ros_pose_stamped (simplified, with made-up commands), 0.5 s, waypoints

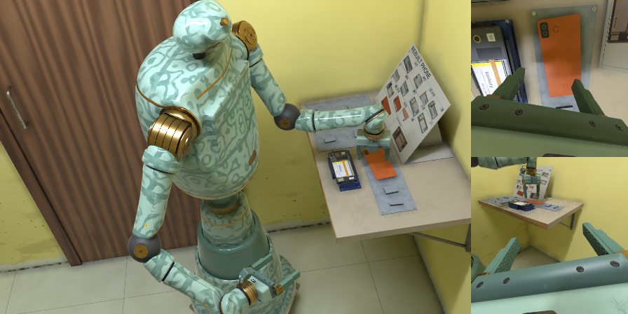R 323 -270 912, 46 88 -7, 87 -43 24, 110. L 472 283 884, -2 12 -99, 99 17 0, 83. Base. Camera 741 -1170 2285, -36 64 -68, 92 37 -14
right_pose: {position: {x: 0.3227, y: -0.2697, z: 0.9115}, orientation: {x: -0.574, y: -0.454, z: -0.622, w: 0.279}}
right_gripper: {position: 0.1100}
left_pose: {position: {x: 0.4723, y: 0.2827, z: 0.8841}, orientation: {x: -0.643, y: -0.764, z: -0.040, w: 0.049}}
left_gripper: {position: 0.0826}
base: {forward: 0.0000, left: 0.0000, turn_left: 0.000}

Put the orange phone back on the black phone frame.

right_pose: {position: {x: 0.3226, y: -0.2695, z: 0.9116}, orientation: {x: -0.574, y: -0.454, z: -0.622, w: 0.279}}
left_pose: {position: {x: 0.4902, y: 0.3121, z: 0.8546}, orientation: {x: -0.491, y: -0.871, z: -0.001, w: 0.003}}
base: {forward: -0.0001, left: 0.0000, turn_left: 0.000}
